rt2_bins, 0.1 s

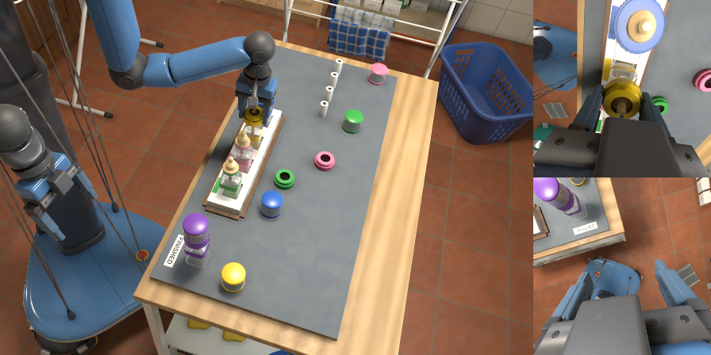R 375 -54 1110, 28 16 -95, 48 -88 0, 94. L 275 473 992, 0 0 -100, 81 58 0, 54. Base. Camera 985 -130 1950, -44 42 -80, 62 79 7

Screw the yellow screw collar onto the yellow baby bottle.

0 128 128 128 128 128 128 0 127 128 125 128 128 128 138 128 128 128
